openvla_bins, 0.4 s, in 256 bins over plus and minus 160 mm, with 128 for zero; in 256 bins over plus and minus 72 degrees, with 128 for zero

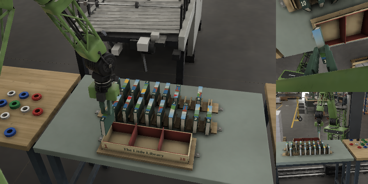R -128 90 1163, 4 83 55, 97 11 -24, 18. Base. Camera 933, -6 -79 -61

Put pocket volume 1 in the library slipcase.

128 132 131 128 128 128 25 128 128 128
